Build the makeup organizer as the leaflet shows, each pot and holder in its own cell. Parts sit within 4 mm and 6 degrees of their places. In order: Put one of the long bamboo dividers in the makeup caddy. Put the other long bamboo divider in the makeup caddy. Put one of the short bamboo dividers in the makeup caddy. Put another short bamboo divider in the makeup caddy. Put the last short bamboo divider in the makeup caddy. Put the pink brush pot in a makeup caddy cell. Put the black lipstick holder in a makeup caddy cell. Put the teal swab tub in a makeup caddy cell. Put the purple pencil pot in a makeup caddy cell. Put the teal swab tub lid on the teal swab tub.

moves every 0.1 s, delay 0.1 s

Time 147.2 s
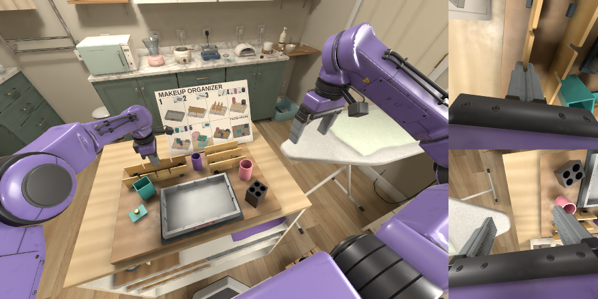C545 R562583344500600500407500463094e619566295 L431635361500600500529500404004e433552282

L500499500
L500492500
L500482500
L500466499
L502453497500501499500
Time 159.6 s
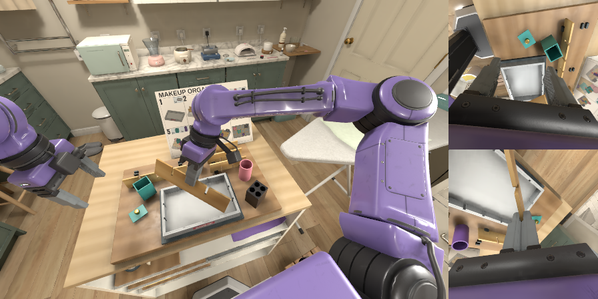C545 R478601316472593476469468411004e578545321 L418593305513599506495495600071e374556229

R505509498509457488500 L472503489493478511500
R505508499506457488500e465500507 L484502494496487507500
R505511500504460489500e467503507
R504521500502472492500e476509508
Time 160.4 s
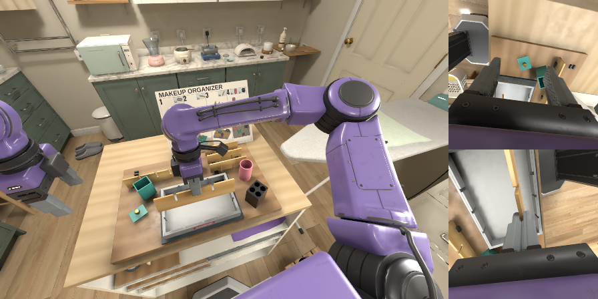C545 R480614315506598480529479407004e560548326 L409594302500600500471500596071e375553226

R500530500
R500518499
hold
hold
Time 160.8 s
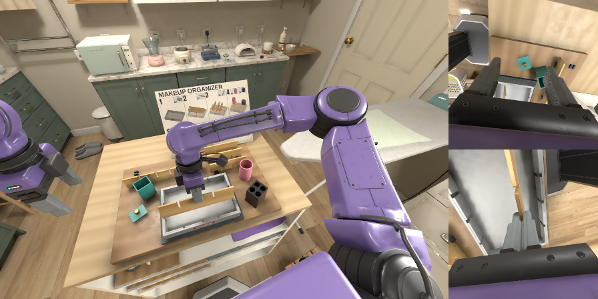C545 R481624315506598480529479407004e559553328 L409594302500600500471500596071e375552226

hold
hold
R500502501
R500504501
R500506501
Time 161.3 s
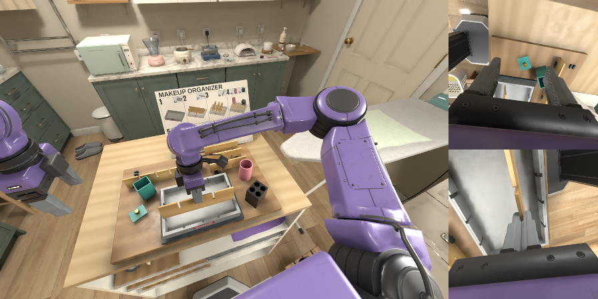C545 R481624315506598480529479407004e559553329 L409594302500600500471500596071e375552226

R500507501
R500506502
R499504503
R500504502505500502500
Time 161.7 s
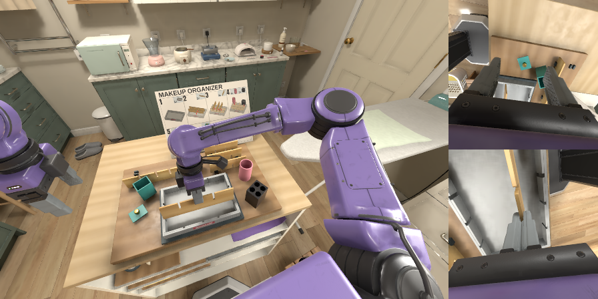C545 R480626316506598480529479407004e559554329 L409594302500600500471500596071e375552226

R500504499510499504500
R502504496514500505500
R502505494515500505500e506493497
R502510495512500504500e503498499
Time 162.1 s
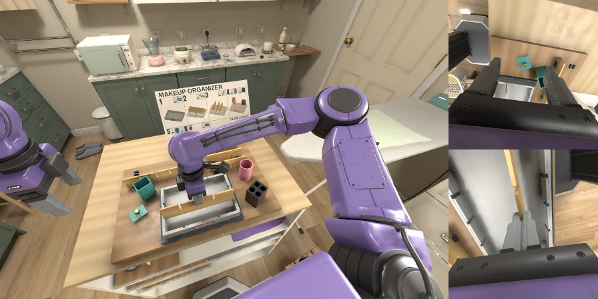C545 R481628315503600491529490405004e560553328 L409594302500600500471500596071e375553226

R501515497508500502500e499502501
R501516498e497504502
R500515499e497506503
hold
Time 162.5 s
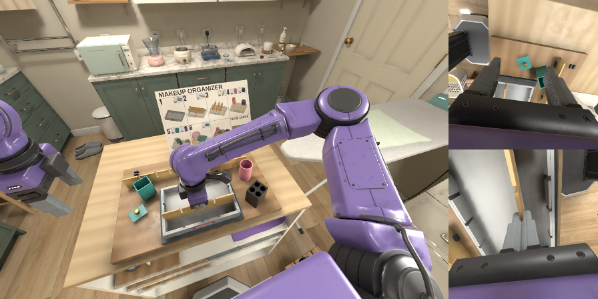C545 R481632314500600499530499404004e560553328 L409594302500600500471500596071e375552226

hold
hold
hold
hold
R500501500500500500518
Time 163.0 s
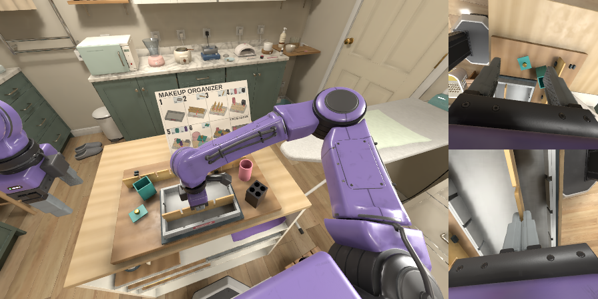C545 R481634314500600500530500404004e560554329 L409594302500600500471500596071e375553226

R500499500 L500500501500500500497
R500492500 L503503506
R501481500 L508507513500500500494
R503466504 L515514524e505501525
